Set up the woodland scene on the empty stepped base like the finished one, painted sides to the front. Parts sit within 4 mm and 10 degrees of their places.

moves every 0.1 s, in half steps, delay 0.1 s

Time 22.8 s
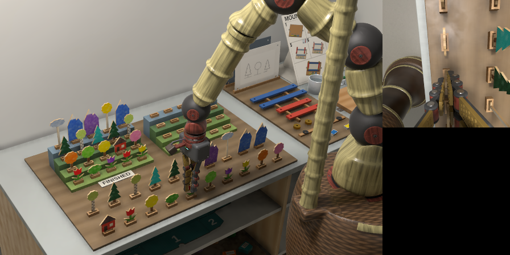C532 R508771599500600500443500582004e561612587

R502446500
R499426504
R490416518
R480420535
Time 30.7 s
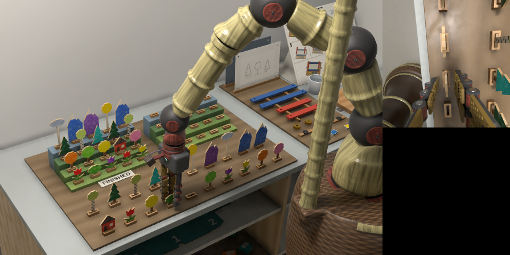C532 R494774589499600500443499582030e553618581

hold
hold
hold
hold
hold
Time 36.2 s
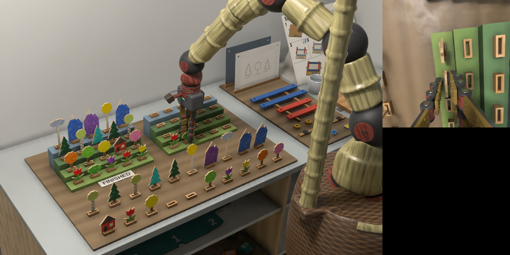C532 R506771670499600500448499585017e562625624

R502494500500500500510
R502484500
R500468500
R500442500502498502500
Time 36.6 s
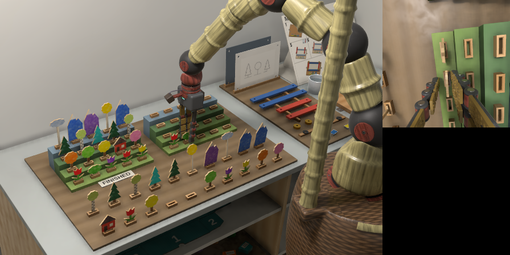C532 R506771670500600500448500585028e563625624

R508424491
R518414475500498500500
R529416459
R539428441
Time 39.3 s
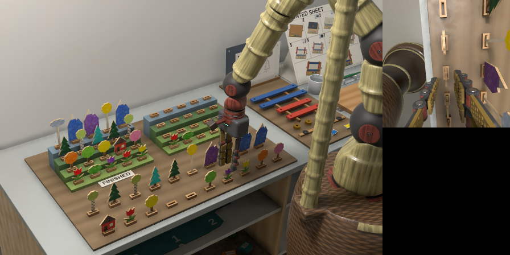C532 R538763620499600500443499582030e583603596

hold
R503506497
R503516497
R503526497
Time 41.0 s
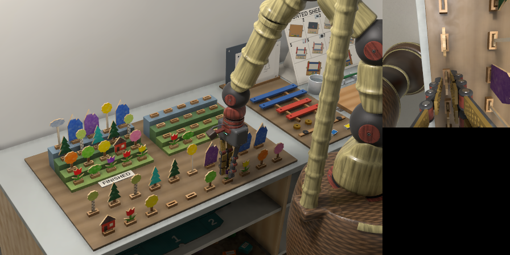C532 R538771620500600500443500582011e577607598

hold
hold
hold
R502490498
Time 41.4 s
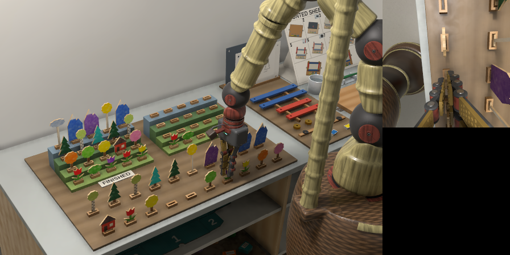C532 R538771620500600500443500582003e577607598

R502478498
R502456500
R502430500
R498412510
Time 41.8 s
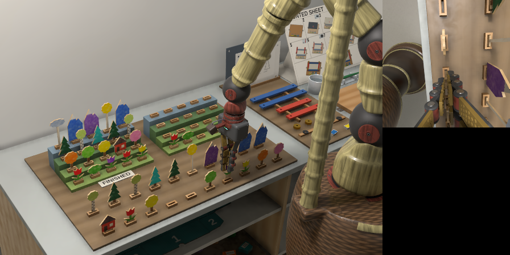C532 R538765620499600500443499582003e580605597

R490404529
R483412550
R475424570
R470442586
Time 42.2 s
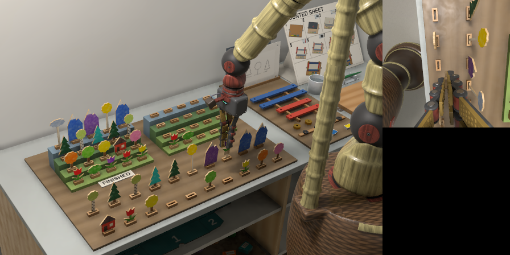C532 R535746628499600500443499582003e592596593

R467462595
R467486597
R467508597
R470528594
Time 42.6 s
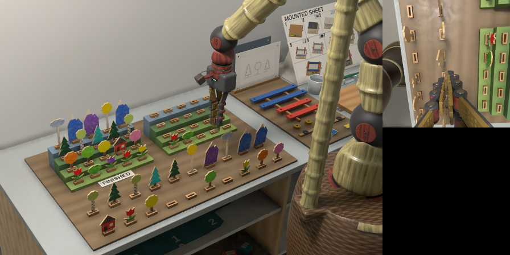C532 R528740648500600499443501582003e589598600

R471546588
R475558580
R476564575
R480562563
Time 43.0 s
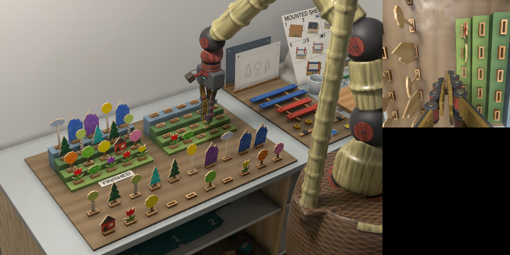C532 R521751668500600499443501582003e579608615

R486556548
R491542531
R494526517
R499512506502500502500
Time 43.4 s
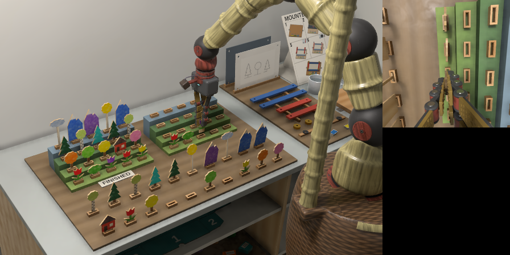C532 R518762678500600500443500582003e572618625

R502504500
hold
hold
hold
R502504500
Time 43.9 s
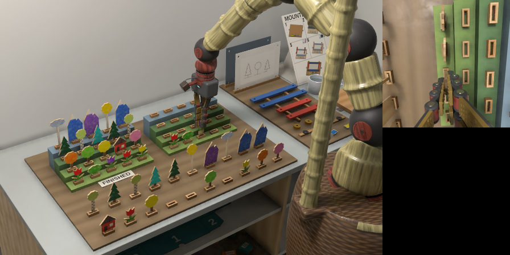C532 R517763678499600500443499582003e571620626

R502512498
R502516498
R502512498
R502506498
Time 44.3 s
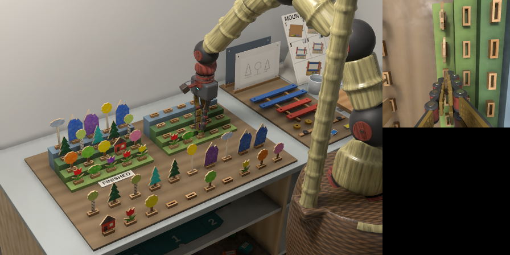C532 R517766678499600500443499582003e570622627

R502504498
R502500498500506500500
R502498498500512500500
hold
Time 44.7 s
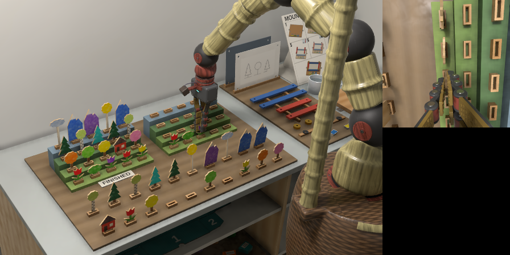C532 R517768678499600500444500583003e570622627

hold
R502496500500502500514
hold
hold
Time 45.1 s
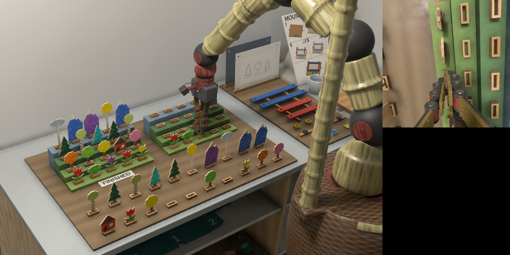C532 R517768678500600500447500585003e570623627

hold
hold
hold
hold
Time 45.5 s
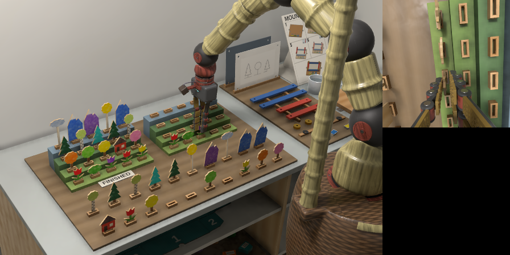C532 R517768679500600500447500585017e570623627

hold
R502494498500500500510
R502484498
R502468498
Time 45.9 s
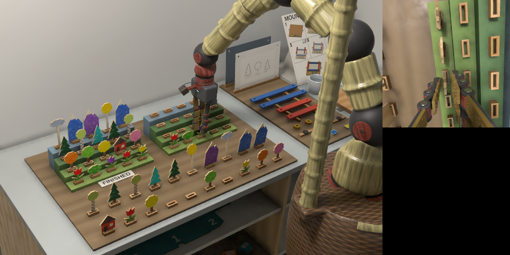C532 R517768678500600500447500585020e570623627

R501444494
R497428487
R487428466500498500500
R476442442
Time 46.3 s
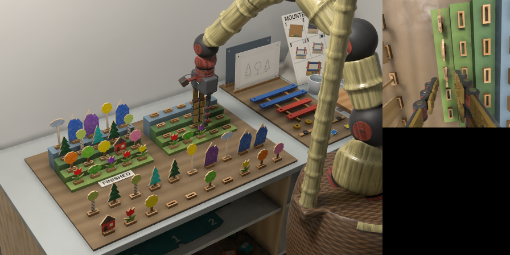C532 R517758677499600500447499585030e573617623

R466458419500498500500
R458470407
R455482403
R456488401
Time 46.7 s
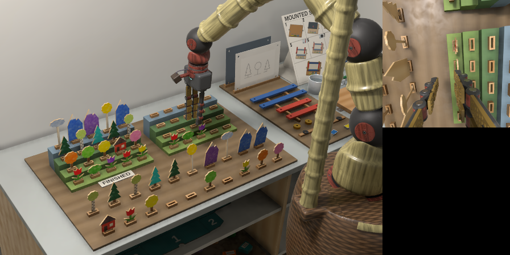C532 R510748661499600501446499584030e573610613

R458492401498498500500
R456494401
R456498401
R456500399498498502500
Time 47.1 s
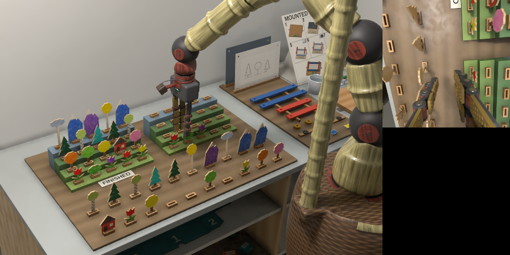C532 R499747640500600501446499584030e569608602

R456502401
R454504400
R454508400
R456510401
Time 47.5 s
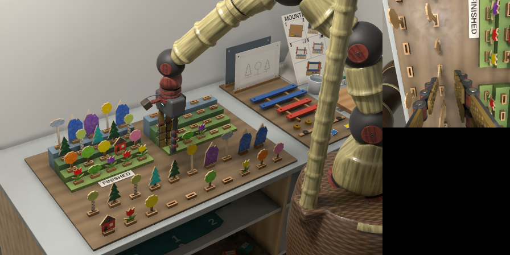C532 R489748618500600500445499583030e564609593

R456512401498498502500
R455512403
R455516403
R455520405500498502500
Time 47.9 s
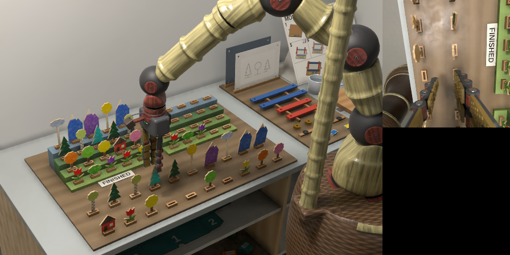C532 R478751597500600500444500583030e557613583

R456524407
R460526412
R467528425
R475528444
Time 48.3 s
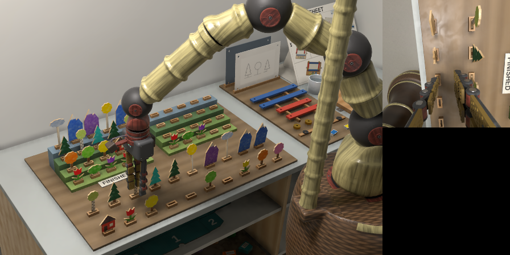C532 R468757577500600500443499582030e549620574

R487522466
R496516483498498502500
hold
Re480504500
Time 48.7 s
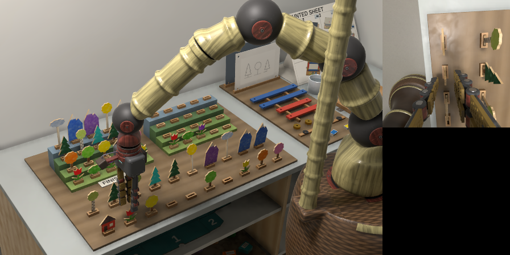C532 R464763568499600500443500582030e544624570

hold
R502498498
R502500498
R502506498
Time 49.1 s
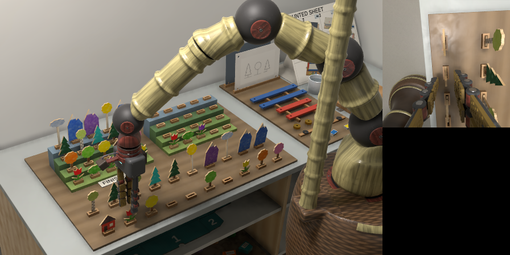C532 R464763568499600499443500582030e544624570

R502516498
R502526498
R504530499
R504526499
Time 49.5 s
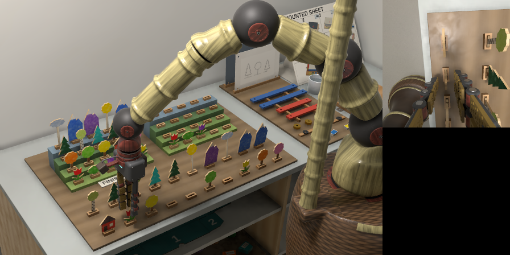C532 R464767568499600499443500582030e542626570

R504514499
R502502498
hold
R502496498500500500470
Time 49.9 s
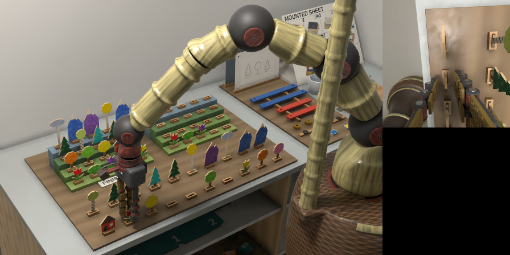C532 R464771568499600499443500582030e540629570

hold
hold
hold
hold
hold
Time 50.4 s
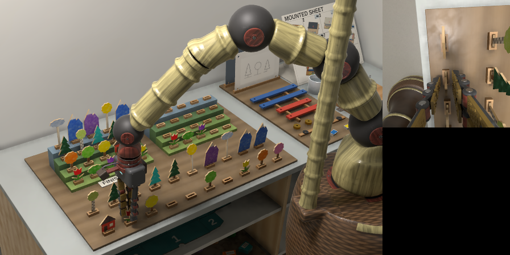C532 R464771568499600499443500582019e540629570

hold
hold
hold
hold
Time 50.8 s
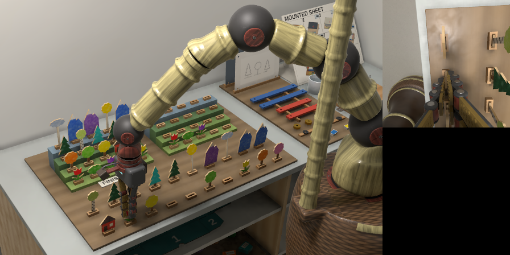C532 R464771568499600499443500582004e540629570

R502494498
R502484498
R502468498
R504444501
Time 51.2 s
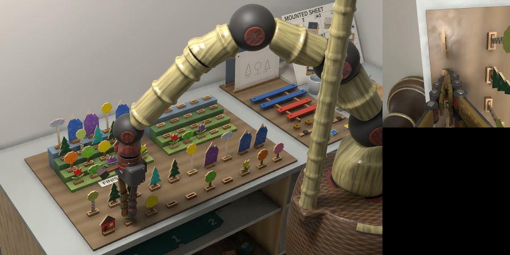C532 R464769568499600499443500582003e541628570

R507426506
R516420522
R530424541
R542434564
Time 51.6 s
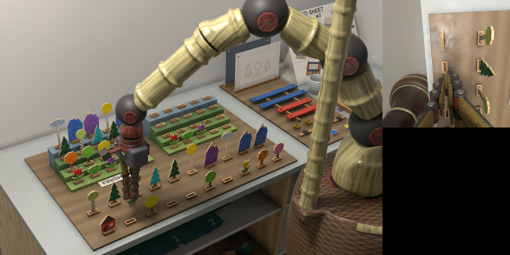C532 R466755571499600499443500582003e547620571

R547444577
R552456585
R553464587502500498500
R557472590
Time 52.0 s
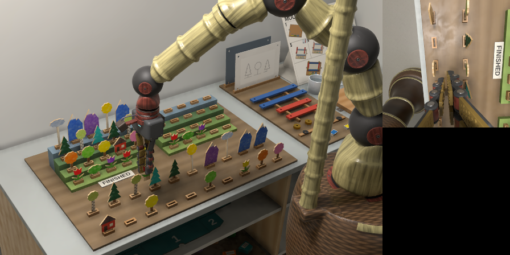C532 R476744589499600499443500582003e558610578

R557478590
R556484592
R556488594
R556492594
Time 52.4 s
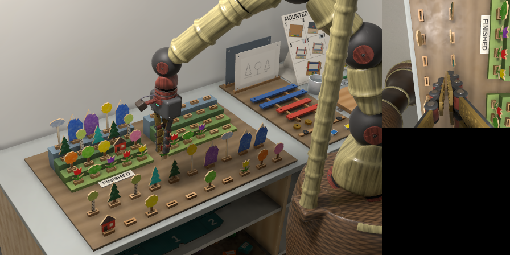C532 R488740609499600499443500582003e567605586

R553496595
R553500595
R553500595
R554502593
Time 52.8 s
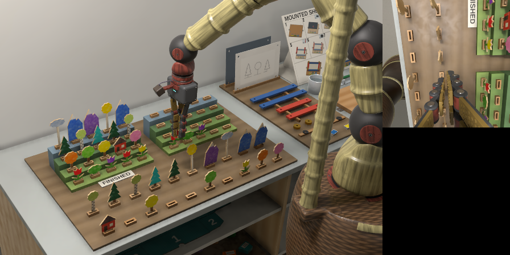C532 R500740629499600499443500582003e573603595

R554506593
R552512593
R551514595
R551516595
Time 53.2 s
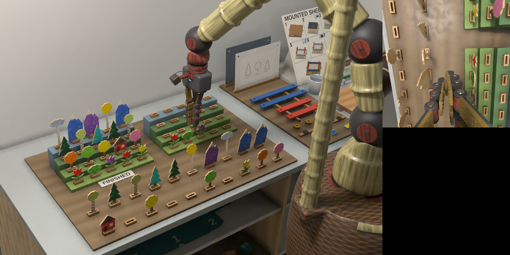C532 R511742650499600499443500582003e577604604

R550520592502500500500
R550526590
R548532590
R543540585
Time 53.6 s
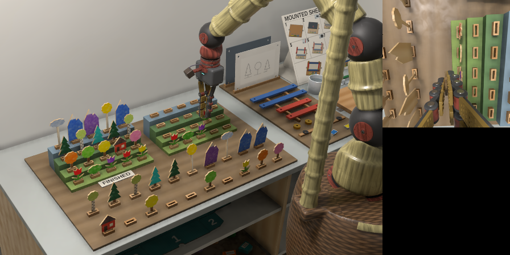C532 R522747671499600499443500582003e579608615

R539548576
R529552555
R519550535
R509538514
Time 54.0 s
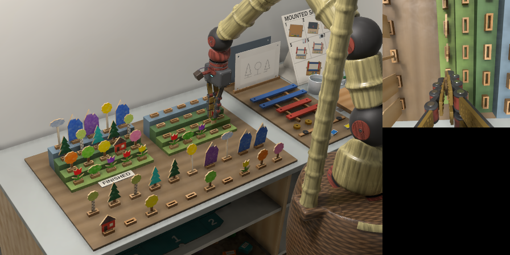C532 R529758685499600499443500582003e579615627

R503522503
R502508498
hold
hold
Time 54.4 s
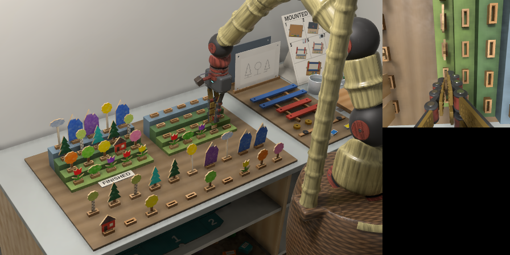C532 R529763687499600500443499582003e577619630

R502506498
R502514498
R502518498
R502514498
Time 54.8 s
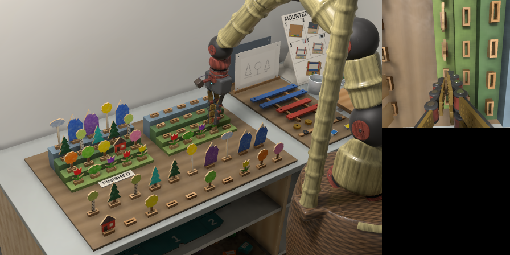C532 R529765687499600500443500582003e577620631

R502510498
R502504498
R502500498500506500500
R502496498500512500500
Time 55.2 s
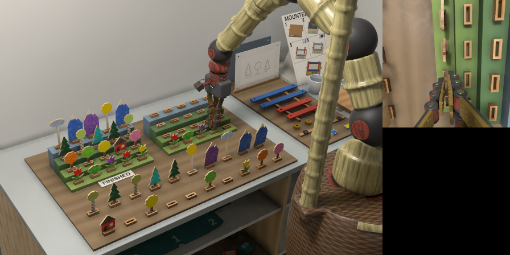C532 R529768687499600500443500582003e576622632

hold
hold
R502496498500502502514
hold
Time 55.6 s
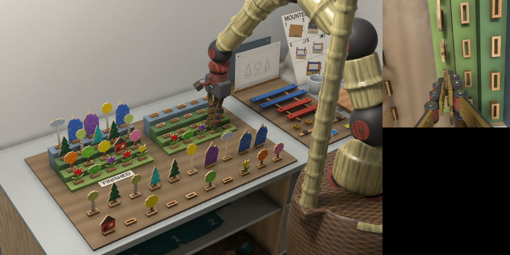C532 R529768687499600500447500585003e576622632

hold
hold
hold
hold
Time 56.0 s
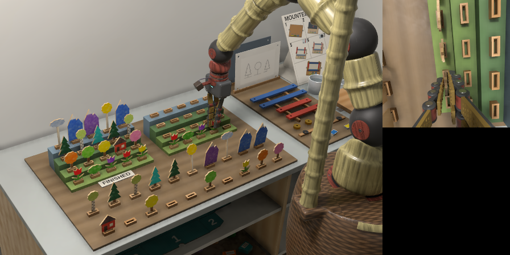C532 R529768687499600500447500585012e576622632

hold
hold
R502494498500500500510
R502484498
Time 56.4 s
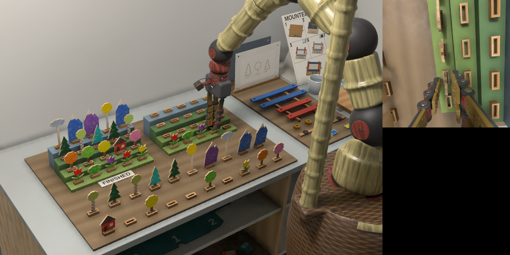C532 R529768687499600500447500585021e576621632

R502468498
R502442498502498500500
R503422495
R508412481500498500500
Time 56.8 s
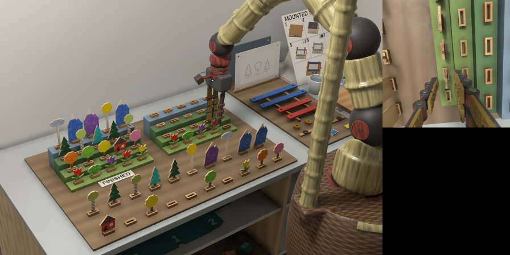C532 R529759687499600501447499585030e578618629

R516418465
R525434442
R533452421498498498500
R538474408
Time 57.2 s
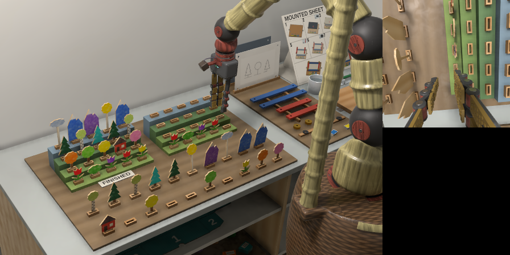C532 R533744677499600501446499584030e585607619

R541490402500498500500
R544506401
R543514403498498500500
R543526405
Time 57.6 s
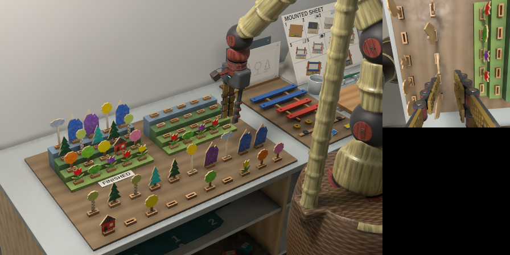C532 R542743656499600501445498583030e593599606

R542534409
R541544415498498500500
R534552426
R526554446
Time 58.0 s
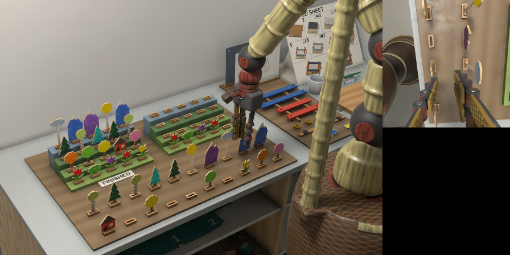C532 R550752637499600501444499583030e596597598

R518550465498498500500
R512536482
R506520493
R503508497
